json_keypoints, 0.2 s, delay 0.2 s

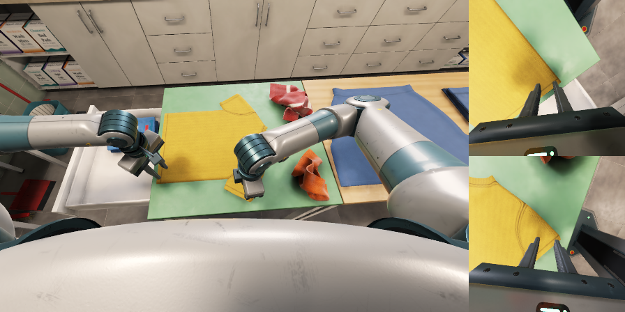R 298 -41 859, 0 0 -100, -98 -18 0, 38. L 364 268 858, 0 0 -100, -89 45 0, 32. Base. Head 0 63. Camera 118 2 1467, 45 0 -89, 0 -100 0
{"right": {"points": [298.2, -41.5, 978.9, 325.9, -36.0, 858.8, 269.3, -46.4, 859.0]}, "left": {"points": [364.1, 268.3, 978.4, 340.5, 279.6, 858.4, 387.0, 256.2, 858.3]}, "base": [0.0, 0.0, 0.000], "head": [-0.001, 1.101]}

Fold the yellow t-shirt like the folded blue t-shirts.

{"right": {"points": [296.9, -44.9, 974.7, 324.7, -39.4, 854.6, 268.1, -49.8, 854.8]}, "left": {"points": [361.0, 265.9, 973.6, 337.5, 277.1, 853.6, 383.9, 253.8, 853.6]}, "base": [0.0, -0.1, 0.000]}
